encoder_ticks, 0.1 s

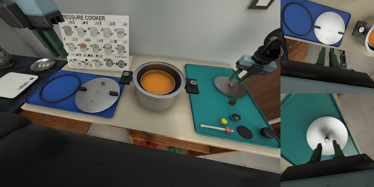R joints 122 45 -100 59 -83 87 33, 619 -429 63, 0 0 -100, -35 -94 0, 36. L joints 145 59 -86 112 117 -111 59, 396 297 270, 0 0 -100, 0 -100 0, 14. Torso joints 422. Base. Camera 179 13 421, 59 11 -80, 18 -98 0
3434,2565,905,2720,1101,3043,2426,36,3698,2723,1074,3325,3381,781,2718,14,422,0,0,2048

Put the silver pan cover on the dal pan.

3434,2564,905,2717,1099,3042,2424,36,3698,2723,1074,3325,3381,781,2718,14,422,0,0,2048
